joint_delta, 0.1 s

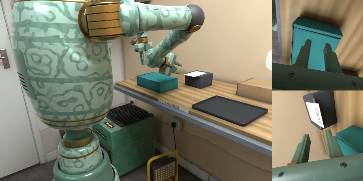R joints 98 14 -126 104 38 -89 60, 580 -46 147, 91 6 -41, -42 2 -91, 32. L joints 85 36 -80 79 120 -105 -15, 557 207 155, -1 -13 -99, 100 0 -1, 27. Torso joints 348. Base. Camera -241 -794 396, 55 77 -31, 80 -59 -5

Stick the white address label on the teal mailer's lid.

R399492502404359385551497 L499500500498499501498500
